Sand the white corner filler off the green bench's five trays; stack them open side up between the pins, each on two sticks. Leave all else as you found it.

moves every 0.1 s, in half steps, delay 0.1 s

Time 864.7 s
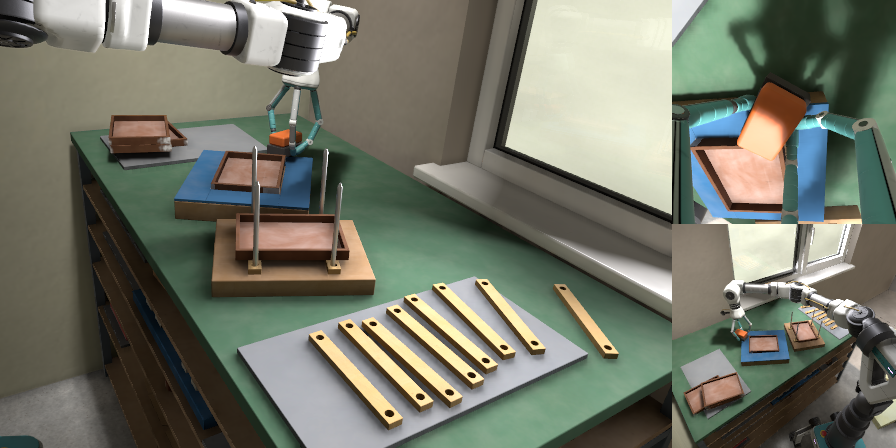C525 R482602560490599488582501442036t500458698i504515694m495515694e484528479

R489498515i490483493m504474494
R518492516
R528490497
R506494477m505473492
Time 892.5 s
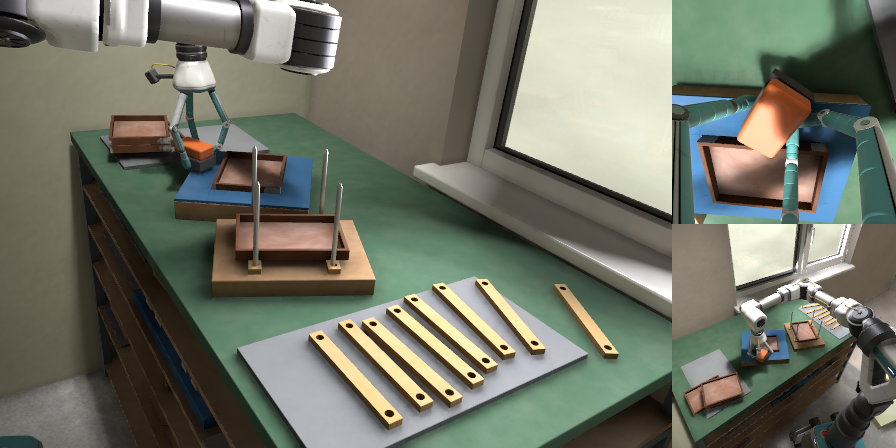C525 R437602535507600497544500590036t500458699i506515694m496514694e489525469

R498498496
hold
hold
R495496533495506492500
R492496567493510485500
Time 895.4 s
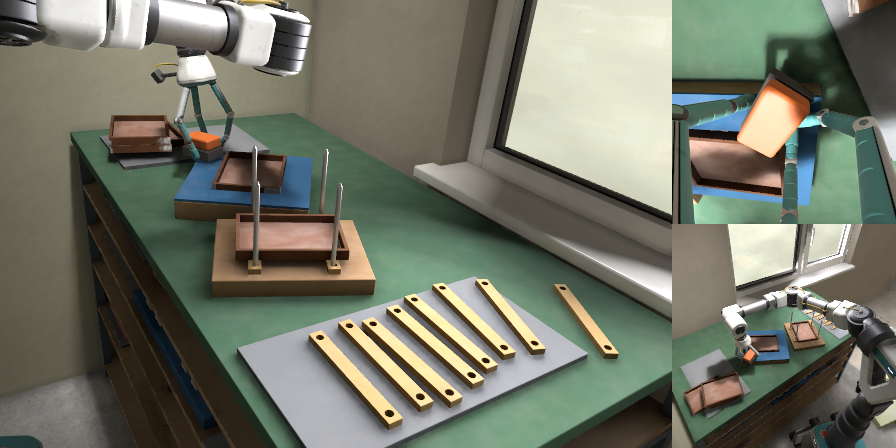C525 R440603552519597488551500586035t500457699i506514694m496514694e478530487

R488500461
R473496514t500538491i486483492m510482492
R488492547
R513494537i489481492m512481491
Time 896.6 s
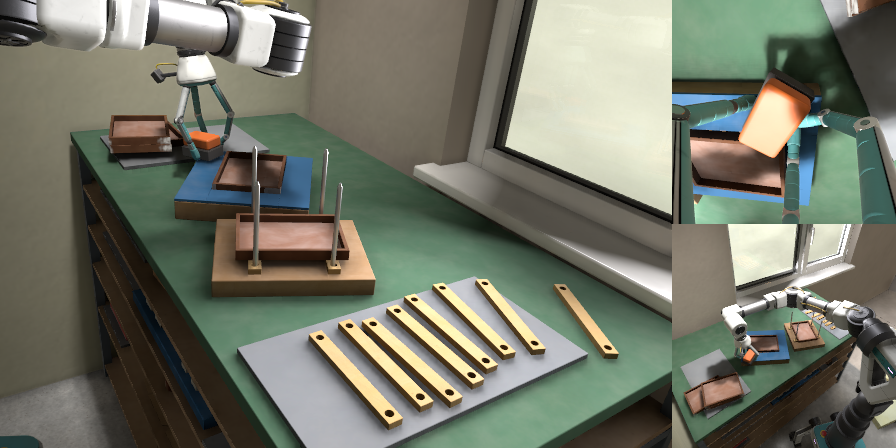C525 R439603552519597488551500586036t500459699i506515694m498515693e477530487

R486502461i485480491m505479494
R471496515e480502526
R486492547
R513492537
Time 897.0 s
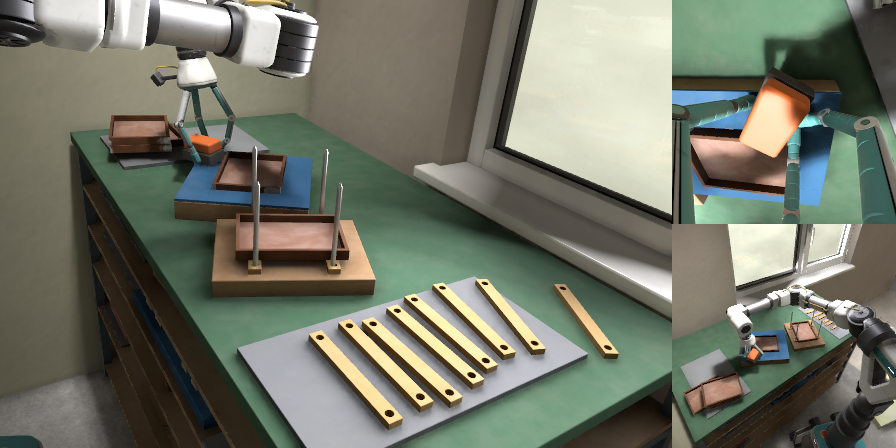C525 R440603547519598489551500586036t500459699i506515694m498515693e480530485

R526498478
R514502434
R486502461
R471496515
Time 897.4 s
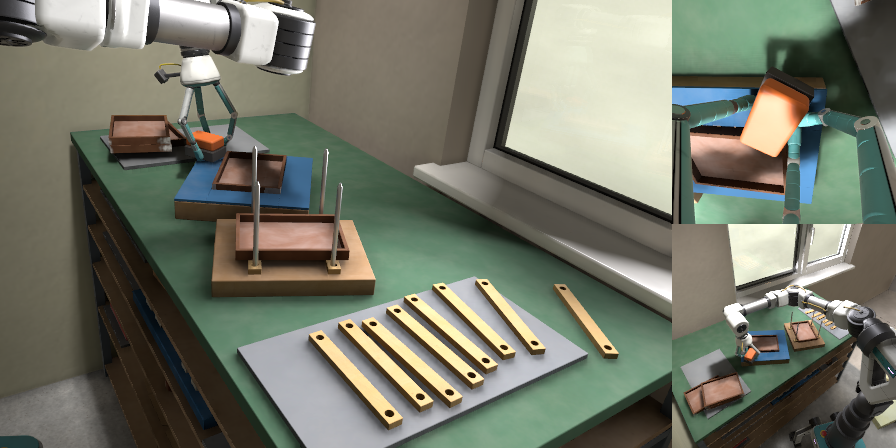C525 R441603548519598489551500586036t500459699i507515694m499516692e480529484

R486492547
R513492537
R526498480
R514502436i487479491m506477494
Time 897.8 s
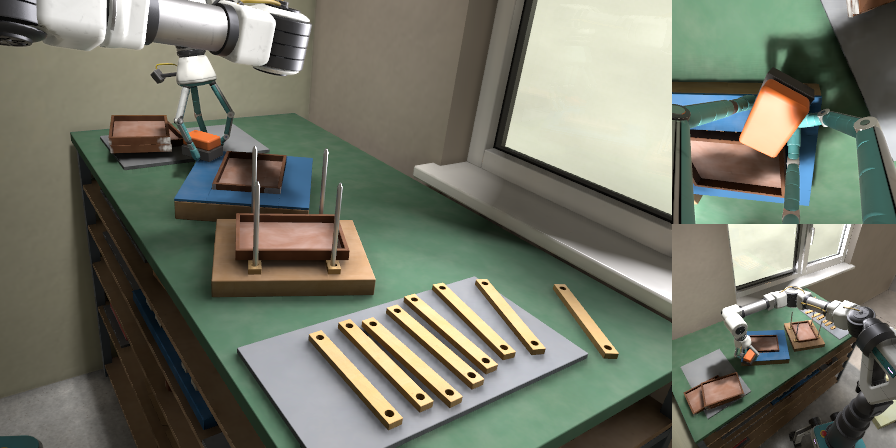C525 R439602552519597488551500586036t500459699i506515694m498516693e478530487

R486500461
R471494515i485480491m503478496
R486492547
R511494537m505477495
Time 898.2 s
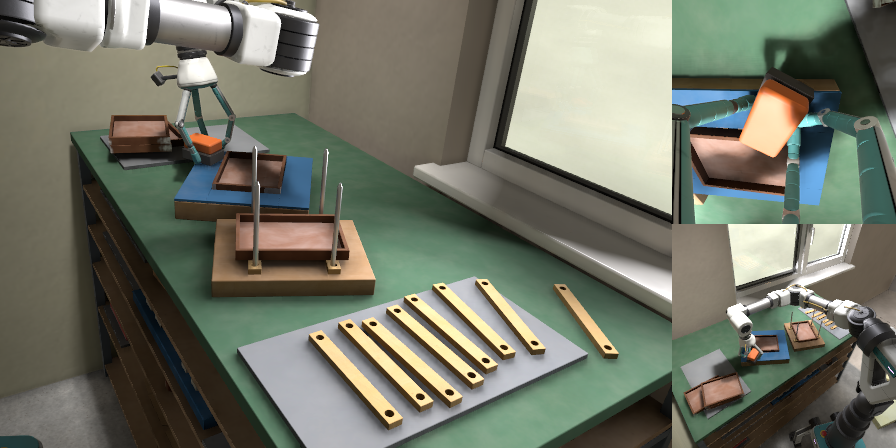C525 R440603547519598489551500586036t500459699i506515694m498515693e480530485

R524498480
R514502436
R486500461
R471496515
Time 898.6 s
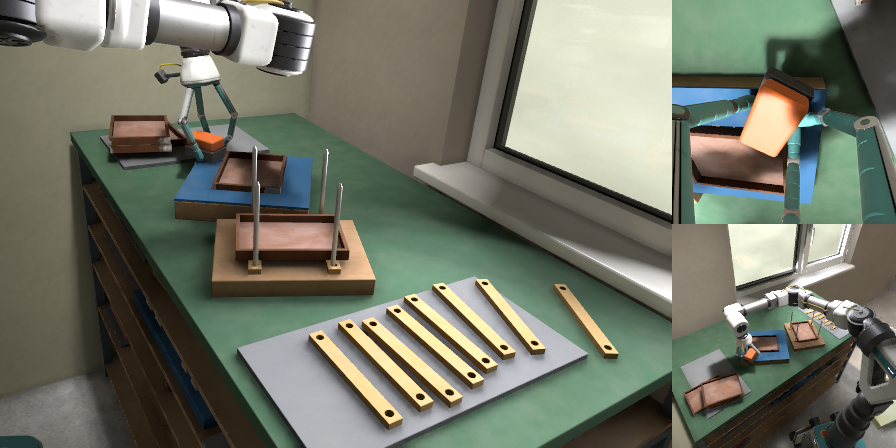C525 R441603549519598489551500586036t500459699i507515694m499515693e480529484

R486492547
R511494537
R524498480
R515502438
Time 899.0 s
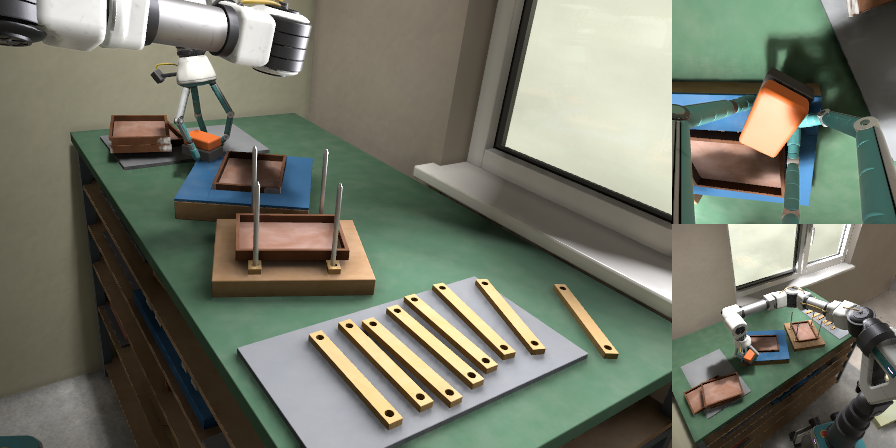C525 R439603552519597488551500586036t500459699i506515694m498515693e477530487

R487500463
R471494515m503476495
R486492545
R511492535
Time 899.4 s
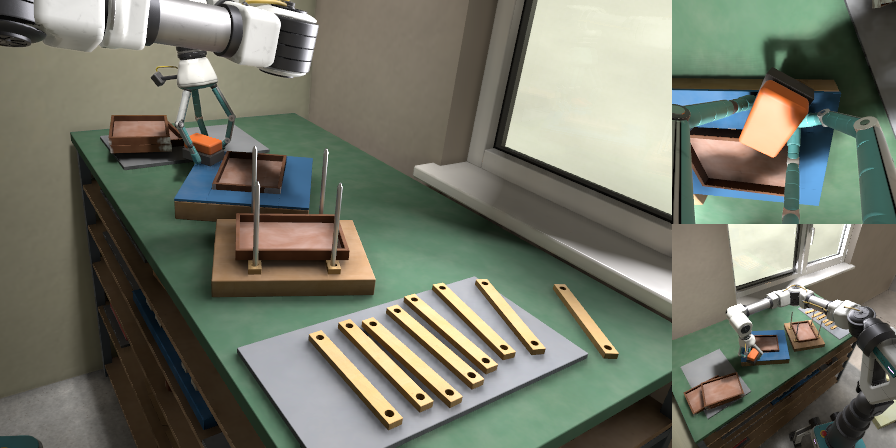C525 R440603547519598489551500586036t500459699i506515694m497515693e480530485

R524498482
R514502436
R487502445
R469498469502500502500
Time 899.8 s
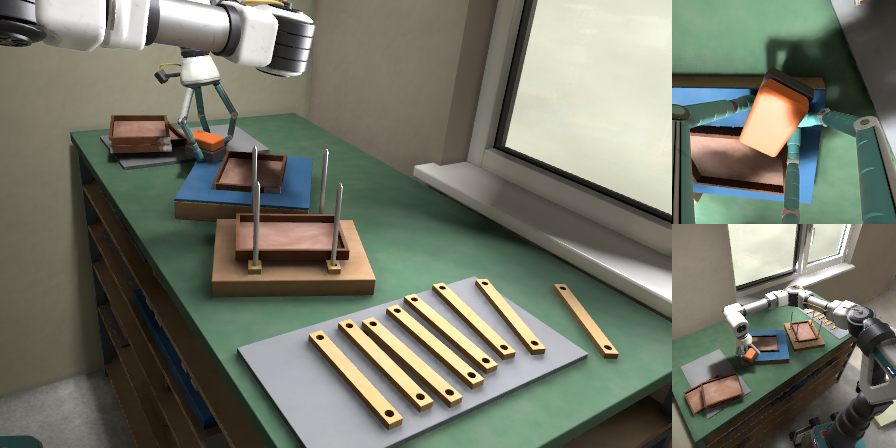C525 R441603549519598489551500586036t500459699i507515694m498515693e480530484

R472494456505492514500
R487494421510484523500
R502492415510486521500
hold
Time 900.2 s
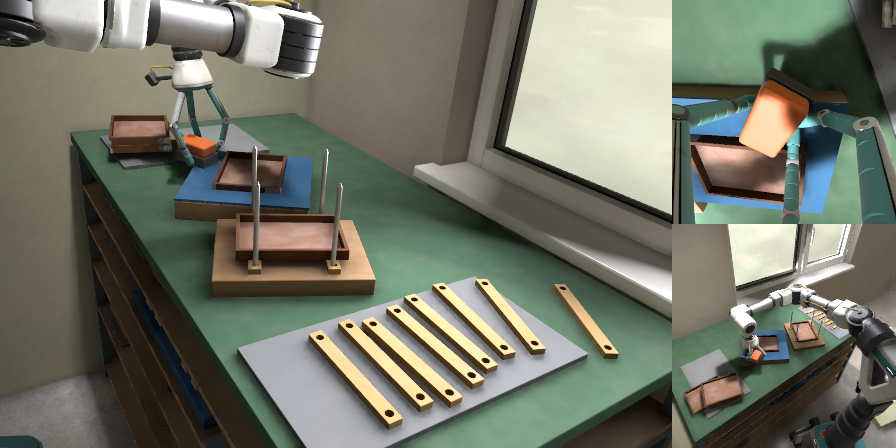C525 R437603541514599492548500588036t500459699i506515694m497515693e484529478

hold
hold
hold
hold
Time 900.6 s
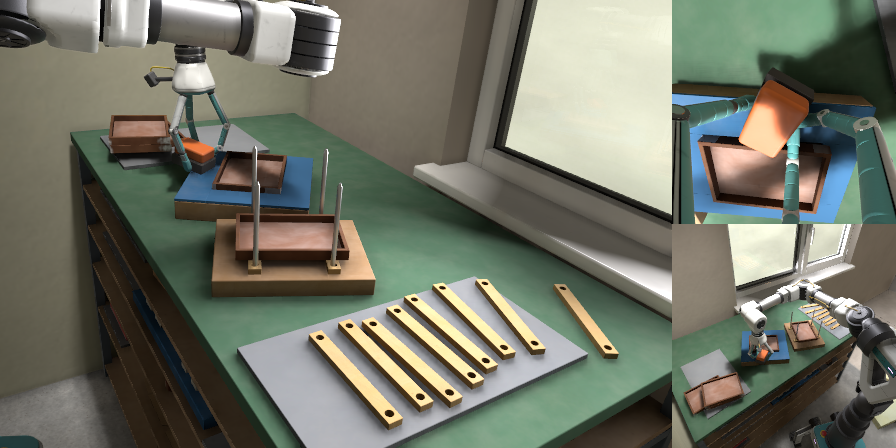C525 R438603535509600496544500590036t500459699i506515694m497515693e489526470

hold
R498498498
hold
hold
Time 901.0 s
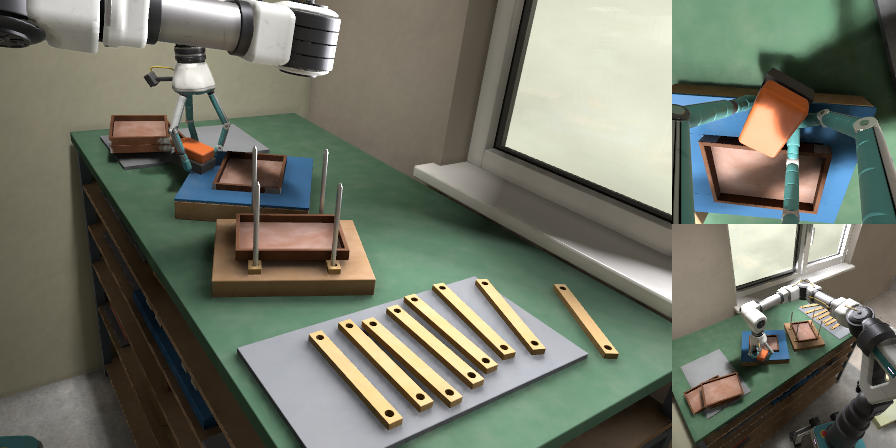C525 R438603534509600495544500590036t500459699i506515694m497515693e489526470

R497500532493508489500
R494500567488516477500e442526594
R488500595483522467500e413528628
R491496601483522463500i488479491m504475495e403522627
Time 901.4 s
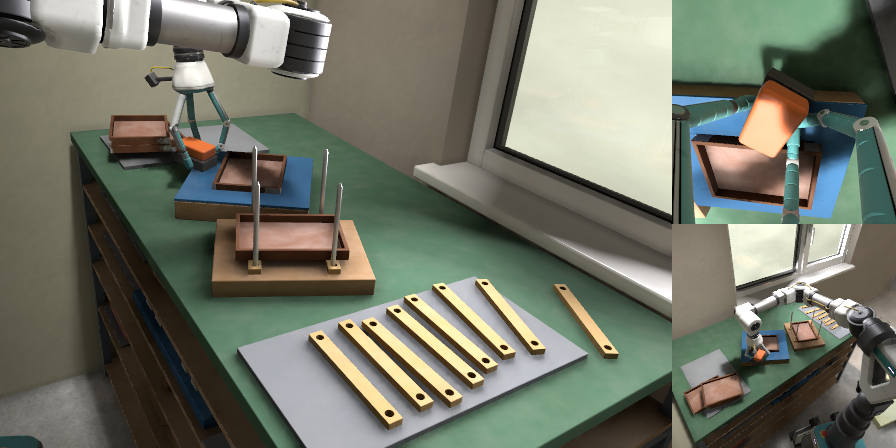C525 R438603540515598491549501587036t500459699i506515694m497515693e485528476

R513494575487516471500
R533494537
R534500473
R516502428
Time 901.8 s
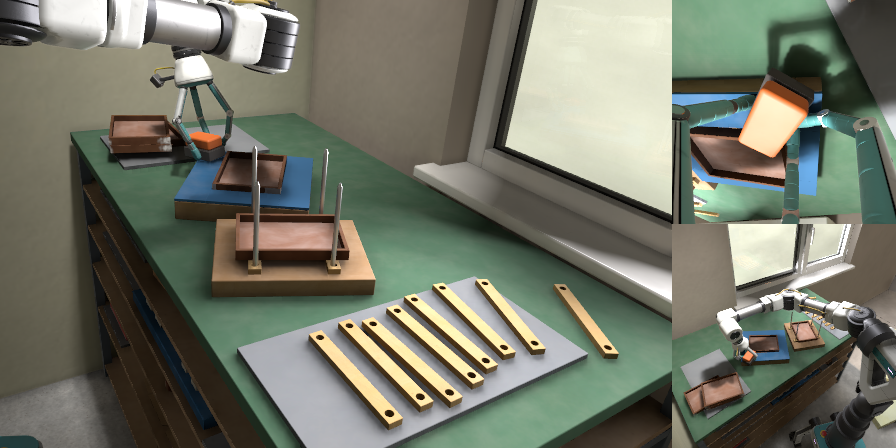C525 R441603551528594481556500583036t500458699i506515694m497515693e473531492

R490500459i485480491m500476496
R476494518
R491492553
R514494541i488480491m504475494
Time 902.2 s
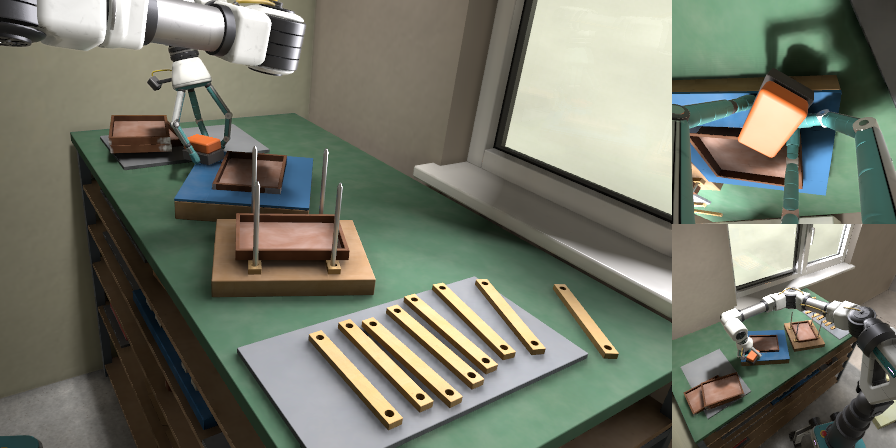C525 R440603548528594482556499583036t500458699i505515694m496515694e475531490

R524498476
R511502427
R490502457m501476496
R478496518
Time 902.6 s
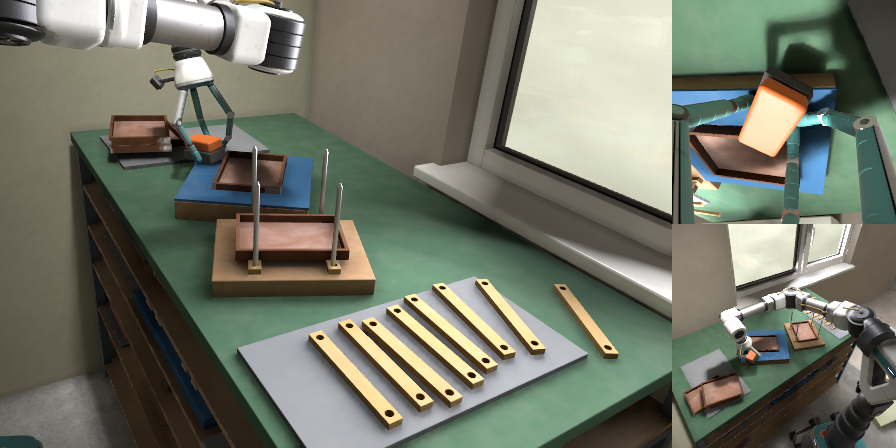C525 R441603546528594482556499583035t500458699i507514694m498514693e475531490

R493494551
R514494541i489480492m504475495
R524498476
R511502427
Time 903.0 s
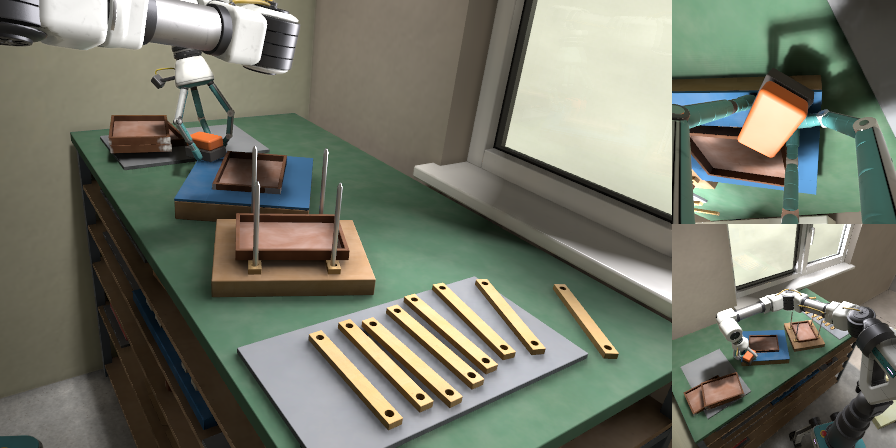C525 R441603552528594481556500583035t500458699i506514694m497514694e473531493

R490500457t500538490i486481491m501476495
R475496516
R491492553
R514494541i489480492m504475495
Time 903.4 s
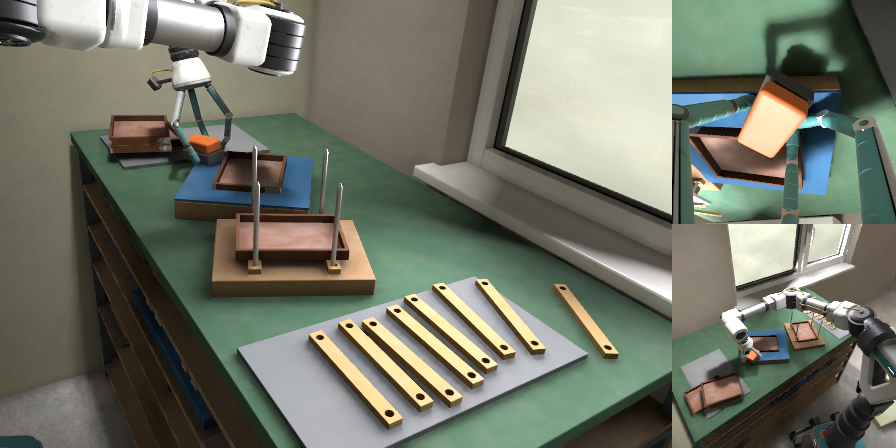C525 R440603548528594482556499583036t500458698i505515694m496515694e475531490

R524498476
R511502427
R490500457
R477496516m500476496
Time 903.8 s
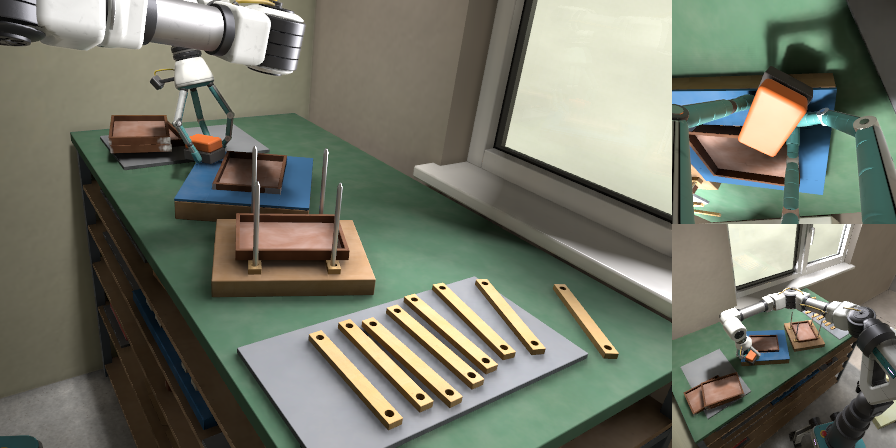C525 R441603546528594482556499583035t500458698i507514694m498514693e475531490

R491492551
R514494541m503475495
R524498476
R512502429
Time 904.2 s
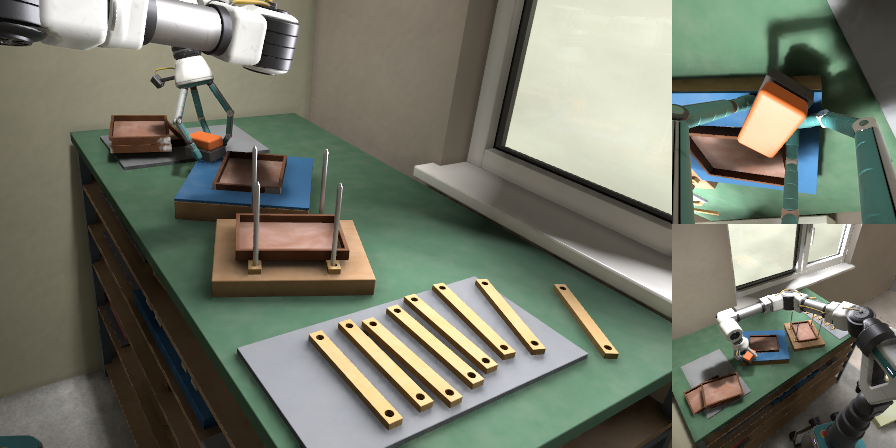C525 R441603552528594481556500583035t500458698i505514694m496514694e473531493

R490500457
R477496516
R491492551
R514494541
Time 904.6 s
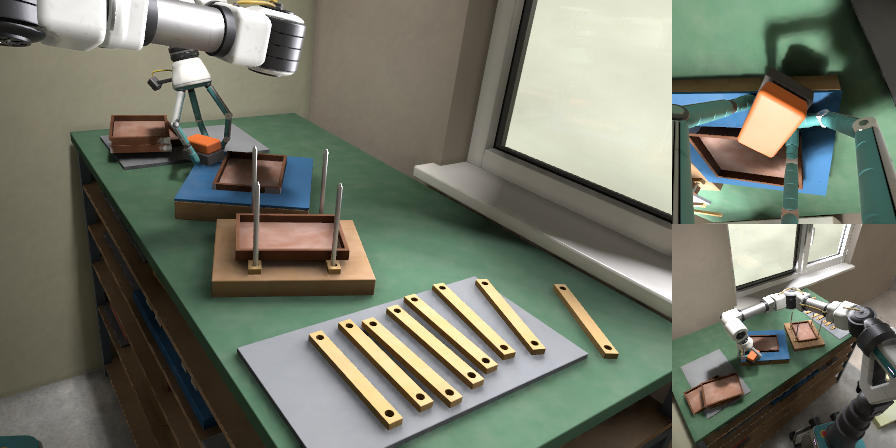C525 R440603548528594482556499583035t500458698i505514694m496515694e475531490

R524498476
R512502429
R490500457
R478496518
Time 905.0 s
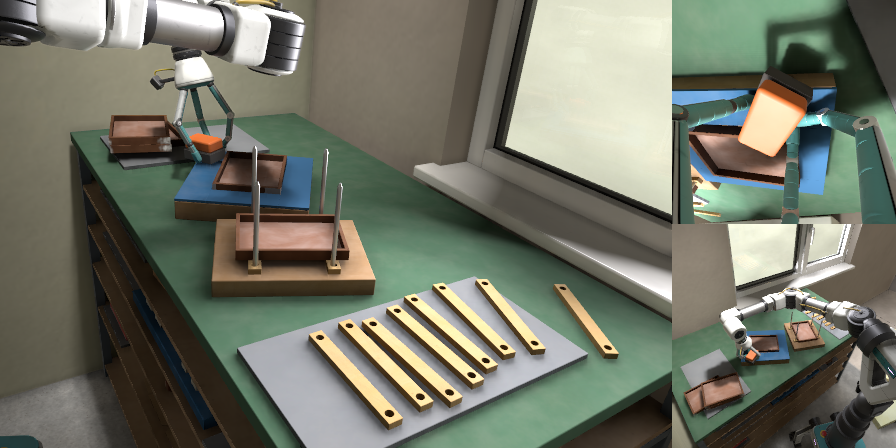C525 R441603546528594482556499583035t500457698i506513694m497514694e475531490

R491492553
R514494541
R524498476i490481493m504475494
R512502429
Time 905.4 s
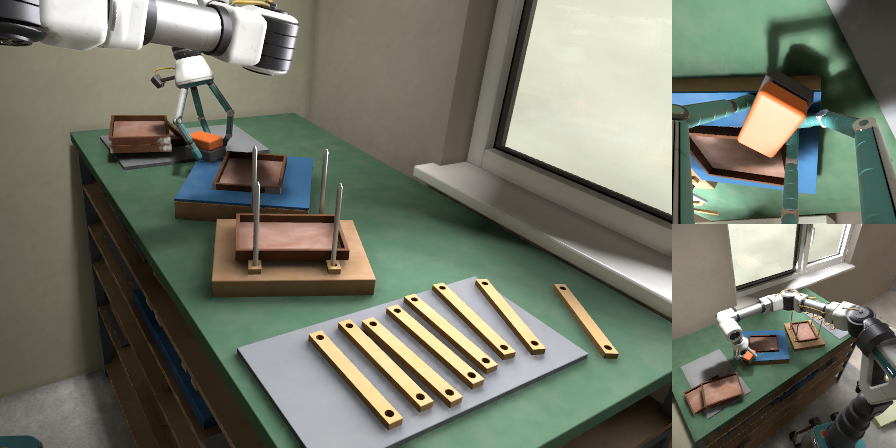C525 R441603552528594481556500583035t500458698i505514694m496514694e473531493

R490502457
R477496516i488482492m501475495
R491492551
R512492541m504475494
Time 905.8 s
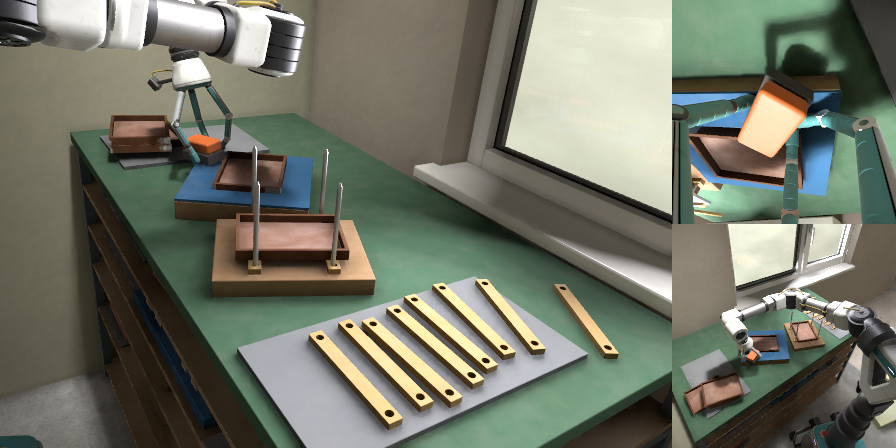C525 R440603548528594482556499583035t500458698i505514694m496515694e475531490

R522498478
R512502431
R490502439
R473500472502500502500
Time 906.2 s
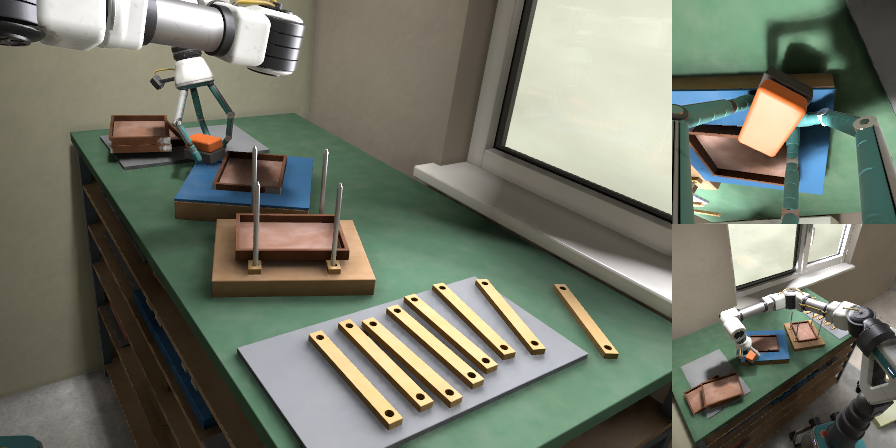C525 R441603546528594482556499583035t500458698i506514694m497514693e475531490

R474494474505494514500
R484490451512486525500
R500486430517478535500
R506486431519476536500
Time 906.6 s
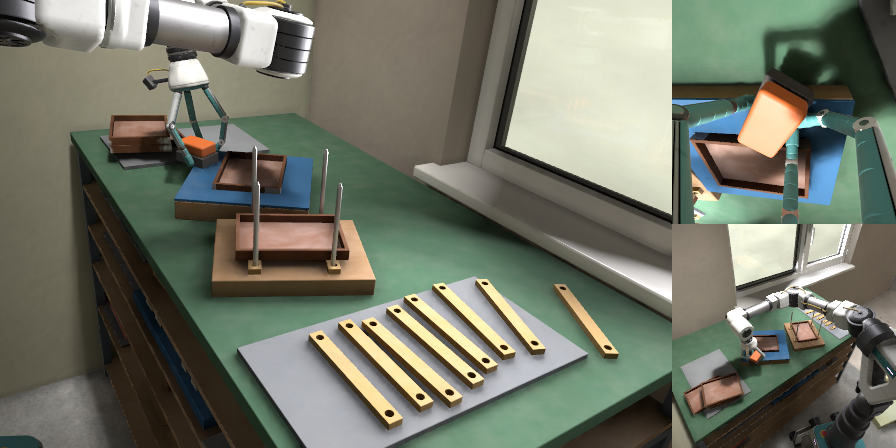C525 R438603541521597487552500585035t500458698i505514694m496515694e479531485

R502490456512482527500i491481493
hold
hold
hold
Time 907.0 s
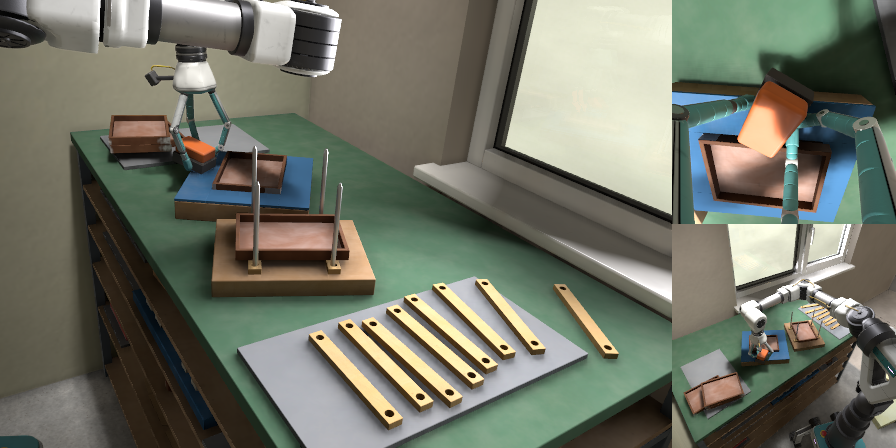C525 R438602535508600496544500590035t500458698i505514694m496515694e489526470

R498496498500500502500
hold
hold
hold
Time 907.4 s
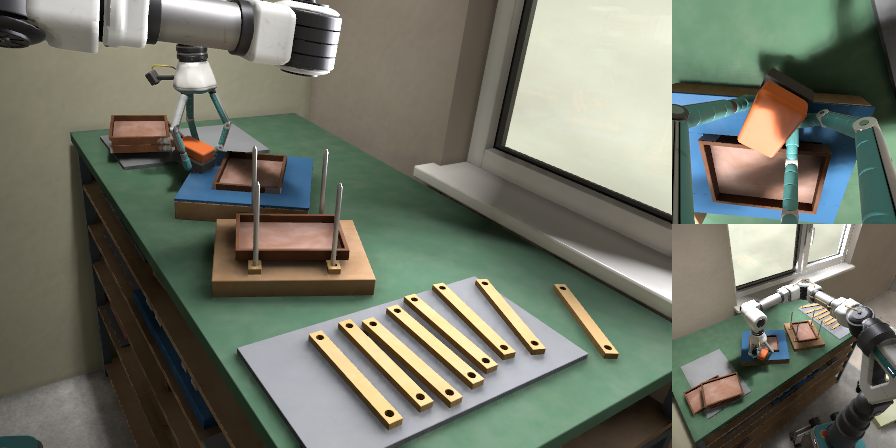C525 R438602535507600496544501590035t500458698i505514694m496515694e489526469

R497500532493508487500
R496502567488514473500
R493504599483520463500e408536635
R495502603480522462500e398526634
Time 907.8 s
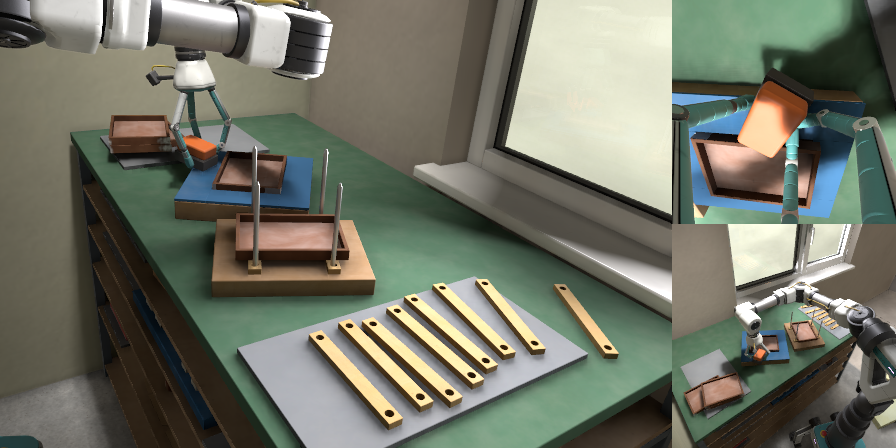C525 R438603541515599491548501588035t500458698i505514694m496515694e486528476

R509496576485518469500
R524494540492510479500i492481494m505475494
R527498492
R517504460
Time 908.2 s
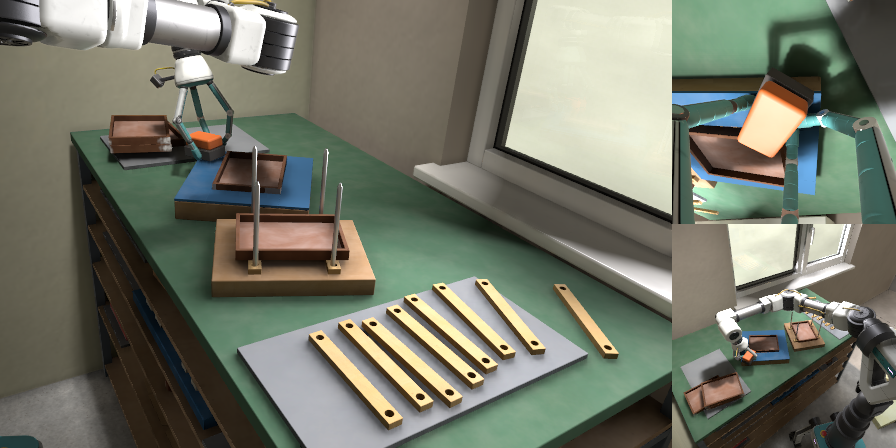C525 R441603552529594480556500583035t500458698i505514694m496514694e472531493

R496502474
R482496506500502498500i489483493m501476495e486486519
R492494527
R508492523i491482493m504475494
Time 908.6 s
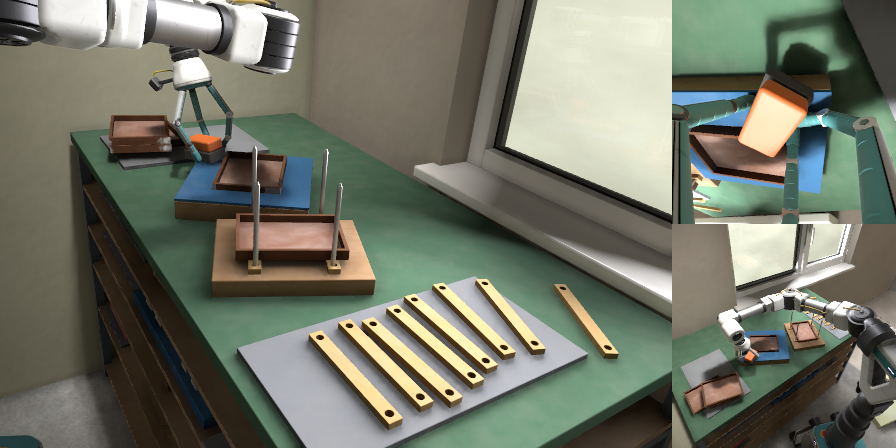C525 R440603550530593481556499583036t500458698i506514694m496515694e473531492

R519498488
R512502459
R496500474
R482496506i488483493m500475495
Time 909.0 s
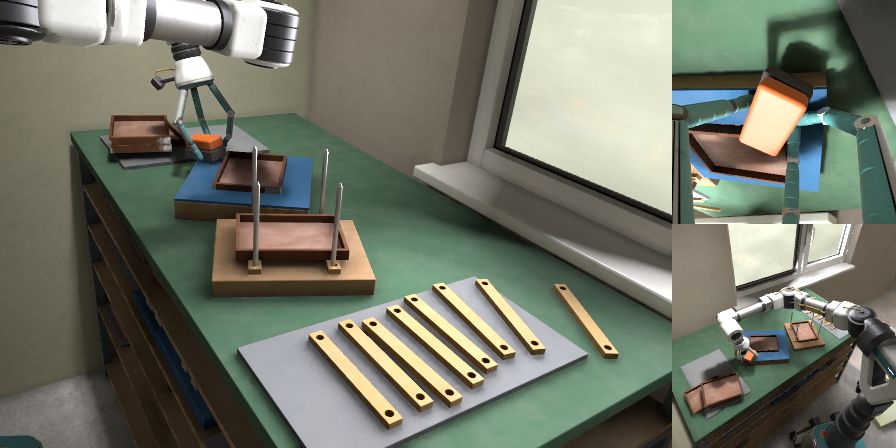C525 R441603549530593481556499583036t500458698i508514694m499514693e473529493

R492494525
R508494521
R517498486i491482494m504474494
R513502461
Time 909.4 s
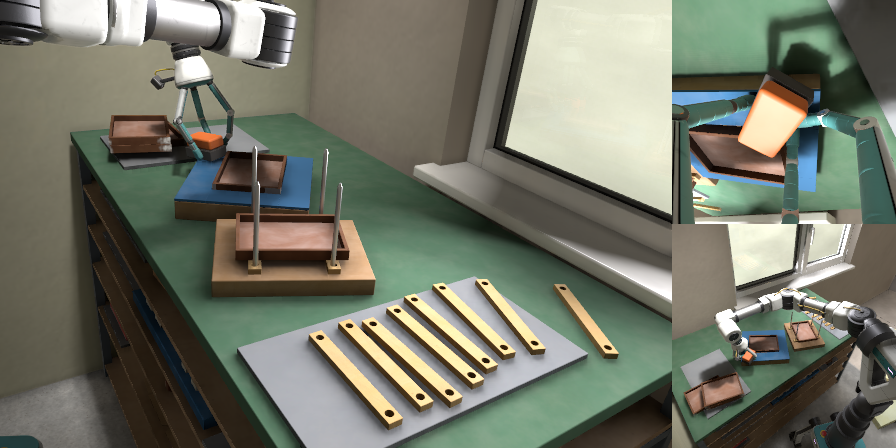C525 R441603552530593480556499583035t500458698i506514694m497514694e472529494

R498500474
R484496505m501475495
R492492525
R506494524
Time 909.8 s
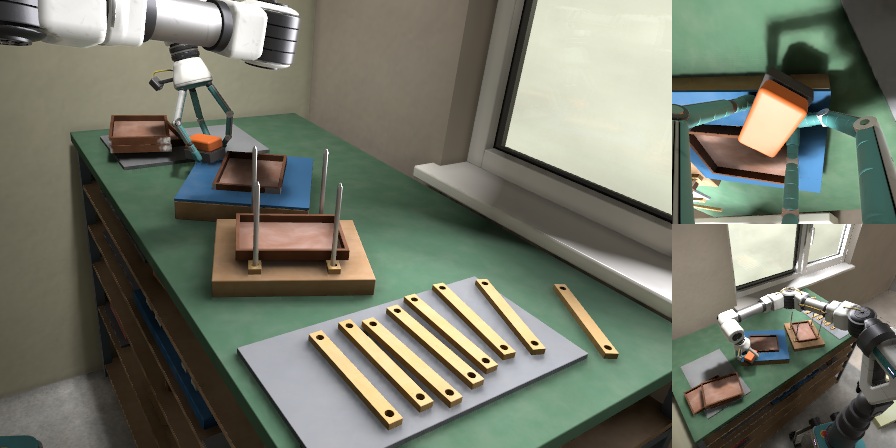C525 R441603550530593481556499583036t500458698i506514694m496515694e473529493

R516498495m504474494
R513504469
R494502458
R476498458500498502500
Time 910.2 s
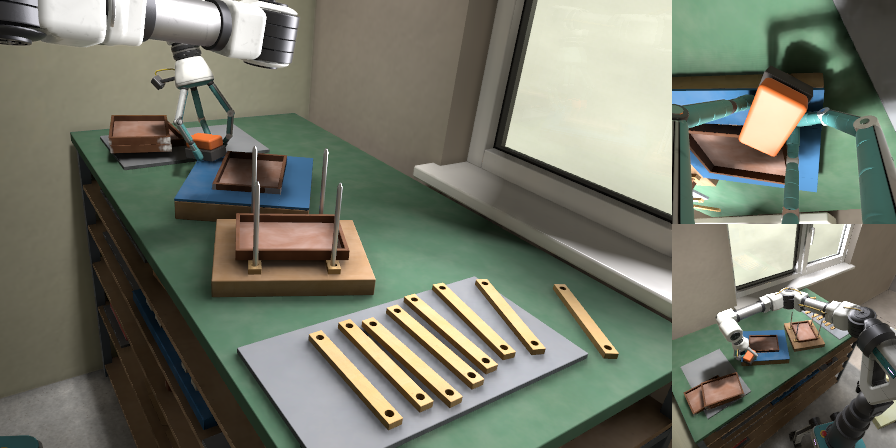C525 R441603550530594481556499583035t500458698i507514694m498514693e473529493

R475494444505492514500
R483488427512486525500
R497486420519480534500
R504486427519480536500
